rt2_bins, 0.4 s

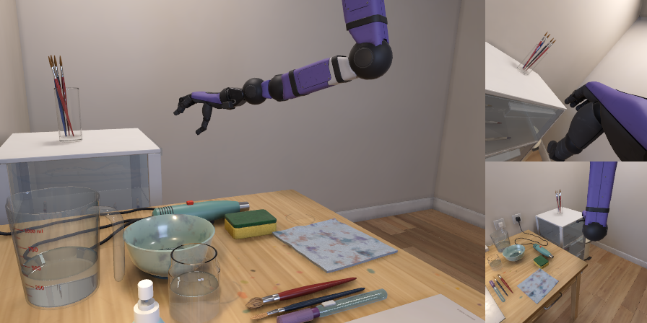R 322 284 172, 43 41 -80, 57 57 59, 77, tips 15 1 122, 21 92 122, 4 95 123, -12 94 120, -28 94 102. Camera -819 601 327, 89 -39 -23, -40 -92 2

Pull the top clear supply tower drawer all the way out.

0 141 143 102 174 140 102 52 128 127 128 128 130 128 128 126 128 128 128 128 128 128 128
